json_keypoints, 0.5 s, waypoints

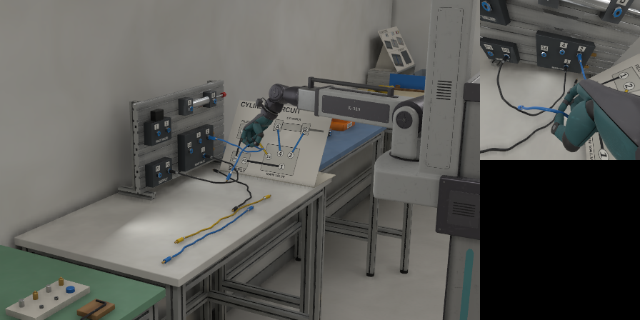R 667 -62 147, -8 42 -90, 91 -33 -23, 0, tips 18 38 104, 20 55 103, 7 32 70, -8 29 64, -17 31 57. Base. Camera -457 2199 809, 44 -86 -27, -89 -46 0
{"arm": {"points": [676.1, -111.9, 255.8, 657.4, -58.4, 149.6, 675.7, -65.0, 144.9], "thumb": [17.7, 38.2, 103.7], "index": [19.8, 55.1, 103.5], "middle": [6.8, 32.5, 69.9], "ring": [-7.7, 28.7, 63.9], "little": [-17.3, 31.0, 56.6]}, "base": [0.0, 0.0, 0.000]}

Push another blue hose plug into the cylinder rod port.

{"arm": {"points": [669.1, -59.6, 271.5, 640.6, -7.7, 166.6, 659.9, -10.1, 162.1], "thumb": [18.9, 47.6, 98.2], "index": [21.5, 45.6, 97.1], "middle": [7.2, 32.9, 70.3], "ring": [-7.9, 28.7, 63.1], "little": [-16.3, 30.5, 58.1]}, "base": [-0.1, -0.2, 0.000]}
